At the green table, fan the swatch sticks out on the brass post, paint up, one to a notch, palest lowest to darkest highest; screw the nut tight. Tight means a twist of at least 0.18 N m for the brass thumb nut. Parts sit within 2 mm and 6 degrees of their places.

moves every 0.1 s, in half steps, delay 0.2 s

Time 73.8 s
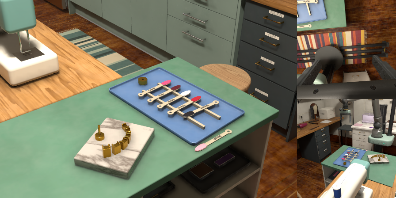C533 R608595477500600500578500562110e603527387

hold
R486508503500506500500
R465518507500518500500
R437532512500530500500
R414544515500540500500
R399550520500548500500
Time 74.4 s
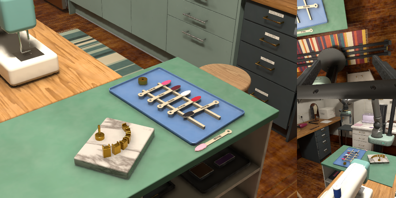C533 R602597478500600500584500554110e602527388

R395554521500550500500
R395554521500550500500
R393552520502550501500
R393552520502550501500
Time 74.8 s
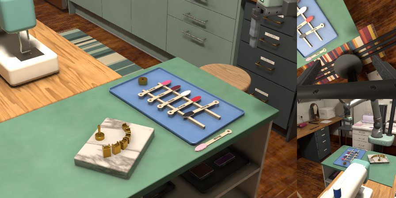C533 R580609483500600500598500521110e596530395

R396554519500552500500
R395554521499552502500
R396554519501550503500
R396552519502550501500
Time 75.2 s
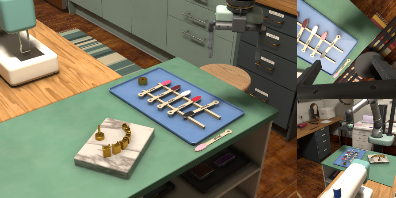C533 R556621487501600499598499482110e584536404

R395554521500550500500
R398554519500548500500
R404554520502546501500
R423554515502538501500
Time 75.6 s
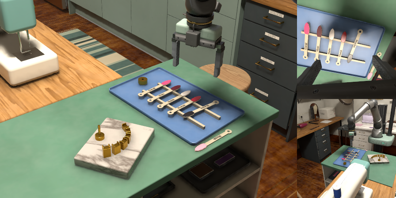C533 R533633491500600499584499446110e570546412

R449554510502526501500
R472550506501514503500
R488546504
R497534501
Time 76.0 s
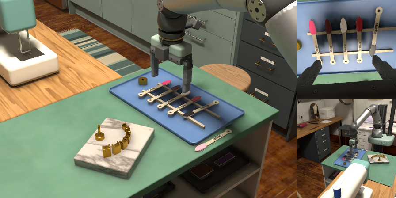C533 R518645494500600500568500426110e558557418

R500516500500500500500
hold
hold
R500500500500500500460
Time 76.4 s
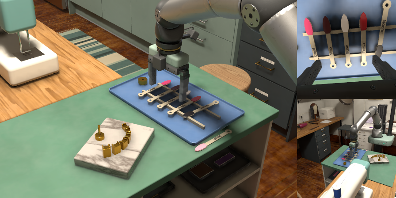C533 R517651494500600500567500426110e556560419

R499508497500500500460
R498516495500500500460
R496520494500500500460
R496522494500500500460
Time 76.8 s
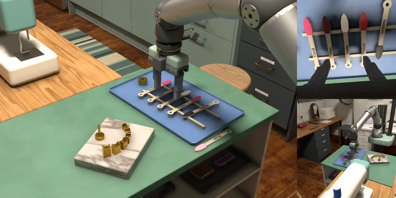C533 R517652494500600500567500426070e556561419

R498522495500500500487
R500522496
R499520497
R498516499
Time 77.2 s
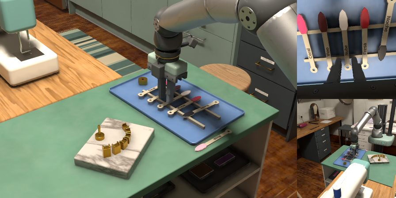C533 R516657493500600500567500426021e555562420

R500510500
hold
hold
hold
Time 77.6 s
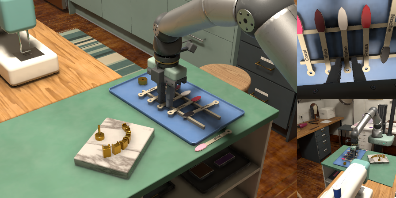C533 R516660493500600500567500426021e554563420

R500500500500500500479
hold
hold
hold
R500486500
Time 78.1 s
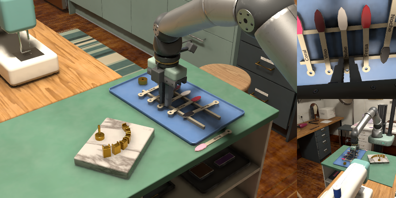C533 R516660493500600500567500426010e554563420

R500460500
R494432493
R482412480500502500500
R459420458500508500500
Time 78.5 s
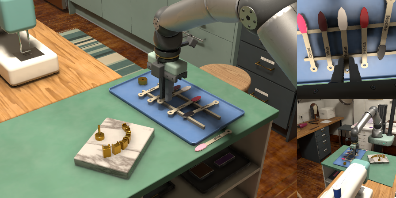C533 R516654493500600500567500426010e555561419

R436456434500512500500
R421486417500512500500
R416496413500514500500
R416498413498514499500
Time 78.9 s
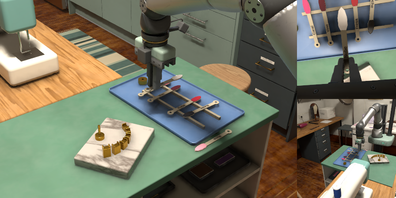C533 R505640481500600500562500422010e554555411

R416500413498514499500
R424502420500512500500
R436506434500510500500
R456514454499508502500
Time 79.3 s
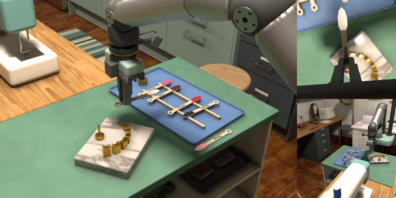C533 R487640462500600500553500415010e547554400

R472522472
R486520486500502500500
hold
hold
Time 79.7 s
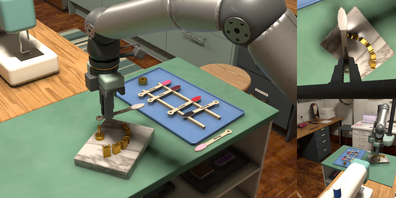C533 R478643453500600500549500413010e542556395

hold
hold
R500508500
R502514501
R502514501
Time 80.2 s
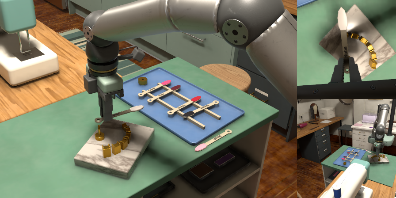C533 R478644453500600500549500413010e541556395

R500512500
R500512500
R500510500
R500512500
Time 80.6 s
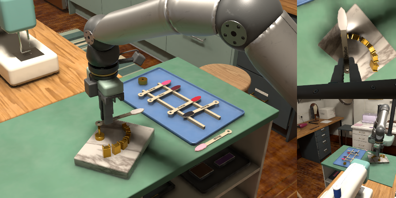C533 R478647453500600500549500413010e541557396

R500518500
R500522500
R500522500
R500520500
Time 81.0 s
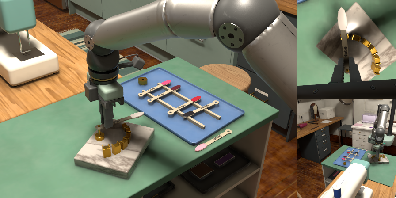C533 R478650453500600500549500413010e540558396

R500518500
hold
hold
R500500500
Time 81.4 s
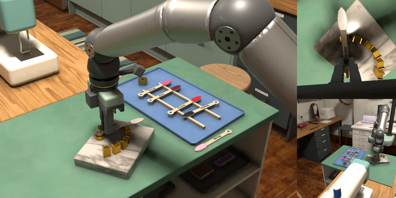C533 R478654453500600500549500413010e539560397

hold
R500500500500500500510
R500500500500500500508
hold
hold
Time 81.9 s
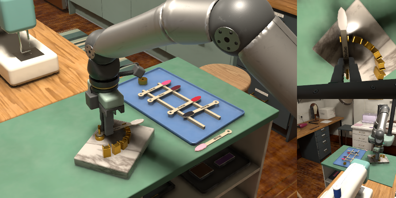C533 R478655453500600500549500413018e539560397

R500496500
R502478501
R508456501
R538446502500498500500
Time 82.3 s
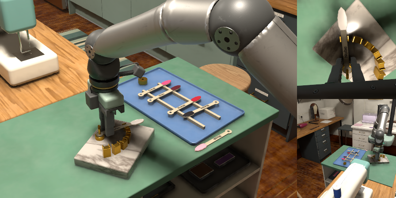C533 R478654453500600500549500413018e539560397

R571448507500494500500
R597466511500494500500
R607490512500494500500
R611500512500492500500
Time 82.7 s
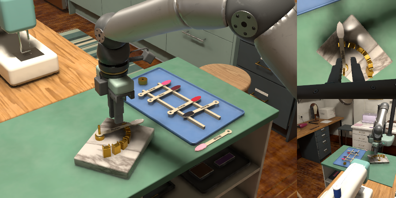C533 R486644453500600500551500414018e546551394

R613500513499492497500
R614498511499492497500
R612500510500492500500
R612500510500492500500
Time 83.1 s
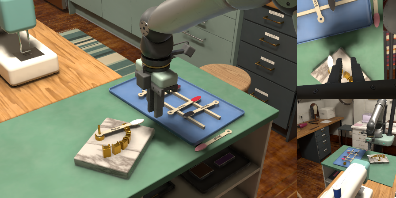C533 R511643456500600500555500417018e560541393

R611500512500492500500
R607504512500494500500
R597510511499494497500
R572524507499494497500
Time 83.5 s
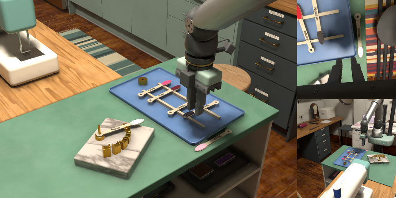C533 R536643459499600500561501421018e572534392

R545536505
R523542503
R508542501
R503526499
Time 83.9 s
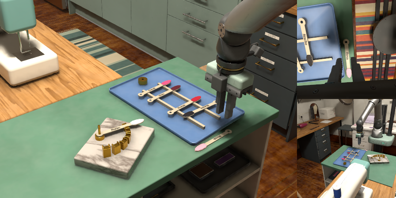C533 R552648460500600500564500423018e578533394

hold
hold
hold
R500512500
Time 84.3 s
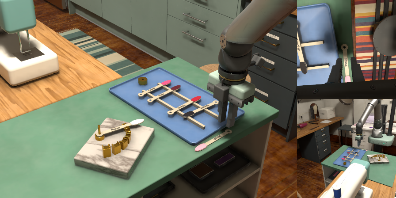C533 R554653460500600500564500423018e576535396

R500526500
R502530501
R502524501
R500520500
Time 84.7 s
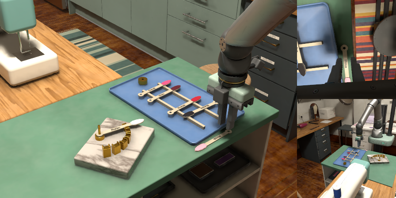C533 R554656460500600500564500423018e575536398

R500518500
R500514500
R497510501
R497506501
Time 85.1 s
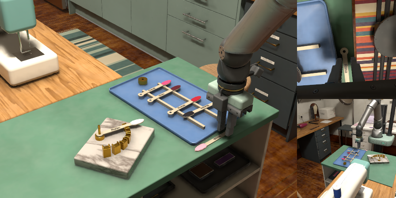C533 R554661461500600500563500423018e573538400

R499504502
R499506502
R500508500
hold
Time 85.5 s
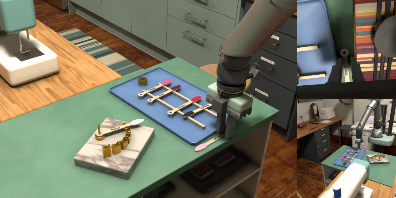C533 R554663461500600500563500423017e572538401

hold
hold
R500500500500500500482
hold
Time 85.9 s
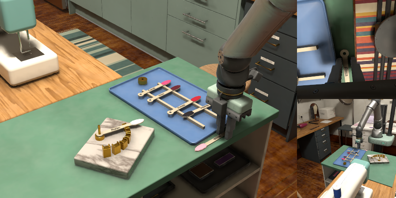C533 R554664461500600500563500423018e572539402

hold
hold
R500486500
R500460500
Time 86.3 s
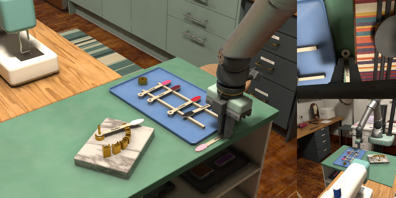C533 R554664461500600500563500423010e572539402

R494430500500494500500
R484408498500484500500
R471414497500470500500
R455446493500454500500
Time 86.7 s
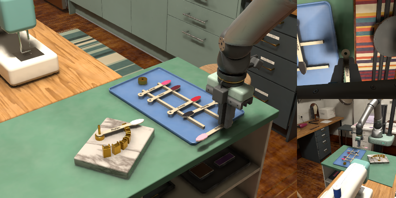C533 R553652461500600500566500425010e575535397

R443476492500444500500
R440492493500442500500
R440498493500442500500
R441500492500442500500
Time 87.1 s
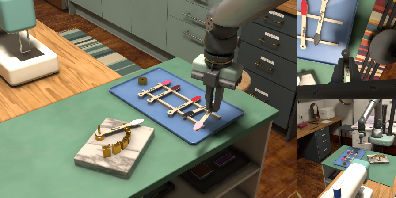C533 R542642459500600500589500454010e578533392

R443500492500444500500
R443502492500444500500
R443502492500442500500
R441500492500442500500
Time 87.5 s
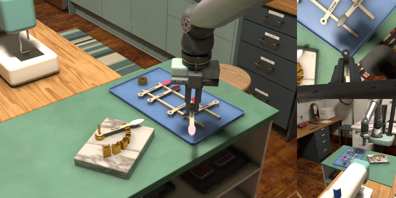C533 R529641458500600500600500496010e574535394

R440500493500444500500
R442500494500444500500
R443500492499442502500
R443500492499442502500
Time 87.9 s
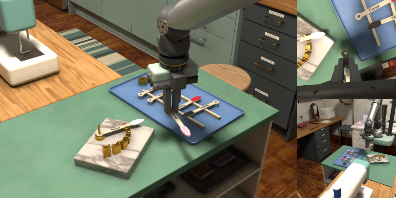C533 R516642456500600500592500540010e570538397

R443500492500442500500
R441500492500442500500
R441500492500444500500
R443500492500444500500
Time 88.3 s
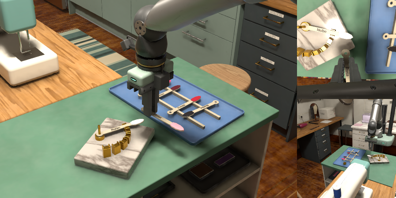C533 R503641454500600500565500576010e565542401

R443500492502442501500
R441502492502442501500
R443504492500444500500
R447506494500448500500
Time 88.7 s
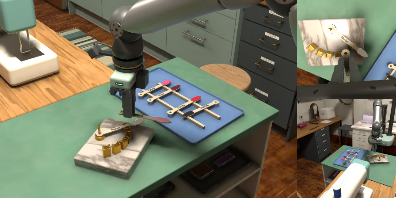C533 R490641452500600500525500597010e560547405

R457512496499458502500
R469520496499470502500
R484520498500484500500
R494510500500494500500
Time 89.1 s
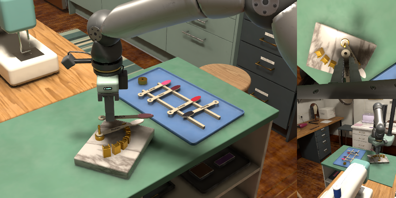C533 R479644451500600500489500599010e554553408

hold
hold
hold
R500504500
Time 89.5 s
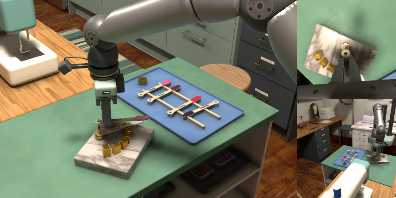C533 R478646451500600500484500599010e552555409

R498510499
R499512497
R501510498
R502510501
R500514500
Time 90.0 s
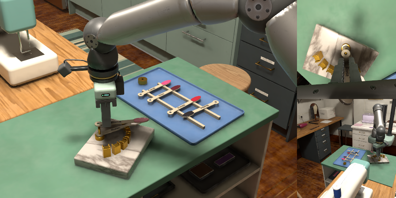C533 R478647451500600500484500599010e552556410

R500520500
R500522500
R500522500
R500526500501500498500
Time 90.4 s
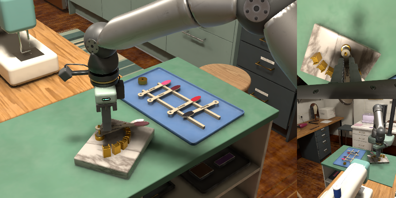C533 R478650451500600500484500599010e551557410

R500522500
hold
hold
R500500500499500502510
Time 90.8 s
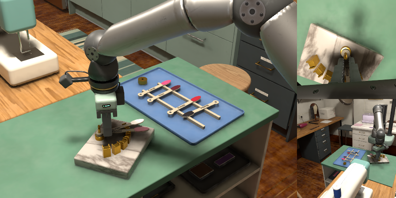C533 R478654451501600500484500599010e550558411

R500500500499500502508
R498500499500500500500
hold
R499496502
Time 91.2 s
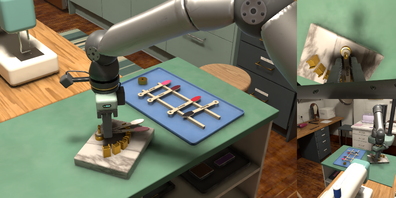C533 R478654451500600500484500599020e550558411

R501474503
R504452510500496500522
R520446542500486500500
R533456580500478500500
